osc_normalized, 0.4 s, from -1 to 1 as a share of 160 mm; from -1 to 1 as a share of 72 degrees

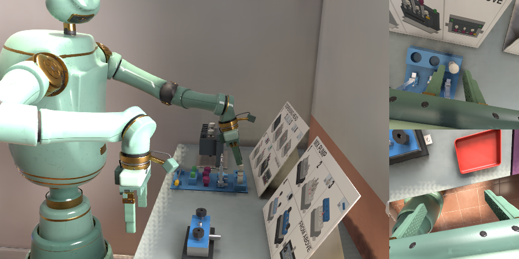R 367 -436 954, 0 0 -100, 0 -100 0, 110. L 616 103 899, 31 -1 -95, -1 -100 1, 34. Base. Camera 562 -1246 1404, -8 96 -28, 100 9 2

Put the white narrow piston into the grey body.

[0.000, 0.000, 0.000, 0.000, 0.000, 0.000, -1.00, 0.057, 0.004, -0.153, 0.000, 0.000, 0.000, 0.37, 0.000, 0.000, 0.000]
